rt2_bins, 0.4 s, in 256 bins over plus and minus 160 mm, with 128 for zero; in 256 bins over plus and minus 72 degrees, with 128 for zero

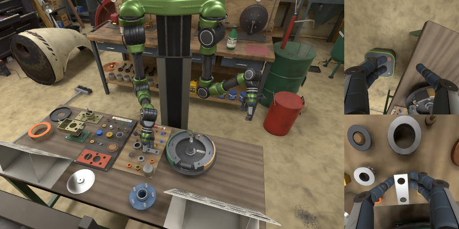R 489 -129 17, 0 0 -100, -97 23 0, 30, tips 0 -24 145, 12 23 147, -12 23 147. L 306 454 168, 1 -1 -100, 100 0 1, 61, tips 0 40 145, 12 -39 147, -12 -39 147. Base. Camera 1226 71 998, -73 -5 -68, -6 100 -1

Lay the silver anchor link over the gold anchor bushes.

0 128 128 128 128 128 128 233 128 129 128 128 126 127 128 126 127 128 128 128 128 128 128 130 128 128 128 128 128 128 128 128 128 128 128 128
